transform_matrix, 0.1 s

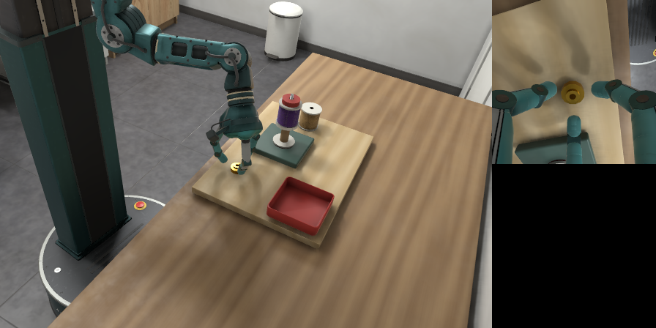R 429 73 851, 0 0 -100, -79 61 0, 48, tips 0 -32 153, 28 16 153, -28 16 153. Base. Camera 845 -594 1520, -38 65 -65, 82 57 9
matrix: -0.611 -0.792 0.000 0.429 -0.792 0.611 0.004 0.073 -0.003 0.003 -1.000 0.851; gripper: 0.048; thumb: 0.000 -0.032 0.153; index: 0.028 0.016 0.153; middle: -0.028 0.016 0.153
base: 0.000 0.000 0.000

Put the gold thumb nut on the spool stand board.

matrix: -0.617 -0.786 0.020 0.429 -0.787 0.617 -0.014 0.073 -0.002 -0.024 -1.000 0.856; gripper: 0.049; thumb: 0.000 -0.032 0.152; index: 0.028 0.017 0.152; middle: -0.029 0.016 0.152
